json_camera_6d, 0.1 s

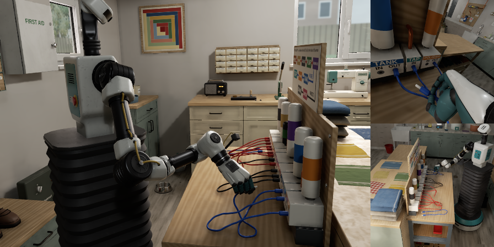R 219 249 1103, 33 88 35, 51 14 -85, 0, tips 18 35 106, 19 50 108, 7 46 61, -10 44 54, -22 43 50. Base. Camera 593, -4 -97 -22
{"arm": {"position": [0.219, 0.249, 1.103], "rotation": [0.793, -0.456, 0.403, 0.512, 0.142, -0.847], "gripper": 0.000, "thumb": [0.018, 0.035, 0.106], "index": [0.019, 0.050, 0.108], "middle": [0.007, 0.046, 0.061], "ring": [-0.010, 0.044, 0.054], "little": [-0.022, 0.043, 0.050]}, "base": [0.000, 0.000, 0.000]}

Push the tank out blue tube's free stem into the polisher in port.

{"arm": {"position": [0.239, 0.263, 1.074], "rotation": [0.886, -0.425, 0.187, 0.256, 0.112, -0.960], "gripper": 0.000, "thumb": [0.020, 0.051, 0.097], "index": [0.023, 0.034, 0.096], "middle": [0.007, 0.045, 0.061], "ring": [-0.010, 0.044, 0.055], "little": [-0.022, 0.042, 0.050]}, "base": [0.000, 0.000, 0.000]}
